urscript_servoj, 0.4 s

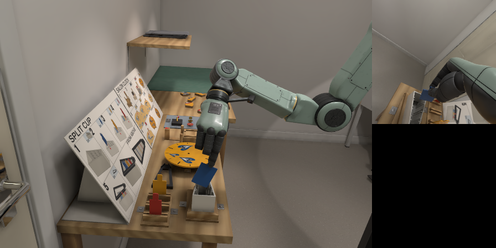R joints -8 15 97 46 -98 -72, 541 225 186, 6 16 -99, -3 99 16, 0, tips 20 47 148, 22 63 150, 8 54 76, -13 51 67. Torso joints 747. Camera 469 862 567, 21 -89 -40, -97 -25 5
servoj([-0.1423, 0.2674, 1.6932, 0.7992, -1.7092, -1.2536])
rq_move(255)
set_thumb([0.020, 0.047, 0.148])
set_index([0.022, 0.063, 0.150])
set_middle([0.008, 0.054, 0.076])
set_ring([-0.013, 0.051, 0.067])
set_torso([0.747])

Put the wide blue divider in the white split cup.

servoj([-0.1685, 0.5002, 1.3275, 0.7840, -1.8833, -1.1168])
set_thumb([0.021, 0.057, 0.145])
set_index([0.024, 0.053, 0.147])
